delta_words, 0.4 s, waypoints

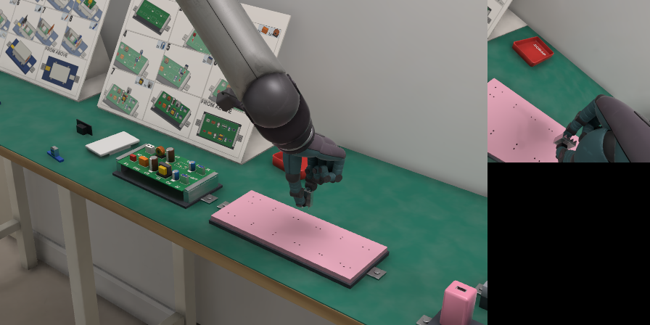R 98 623 1040, 1 100 0, 63 0 77, 2, tips 15 34 124, 16 58 126, 6 44 71, -10 40 63, -21 39 57. Camera 726, 0 48 88, 100 0 0

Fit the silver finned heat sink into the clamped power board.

R left 117 away 124 tipaway 0 close 2t500504499i501496499m500500500r500500500l500500500
